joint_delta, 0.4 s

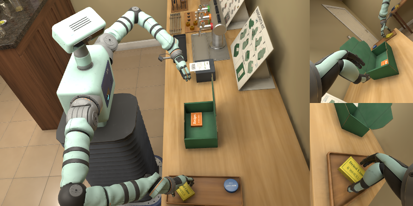R joints 5 90 -31 114 87 -25 -3, 387 -375 35, 4 1 -100, 83 56 4, 70, tips 13 -3 104, 18 79 105, 3 81 105. L joints 55 84 -64 122 123 -17 -39, 439 162 172, 21 -38 -90, -40 81 -43, 28, tips 13 -20 104, 18 -60 105, 3 -60 105. Torso joints 257. Base. Camera 490 -916 1116, -15 69 -71, 98 4 -18

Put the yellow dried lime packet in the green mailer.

R504465486478472498495491t500507500i500499500m500497500 L501499499500499500501501t500500500i500500500m500499500 B500500500
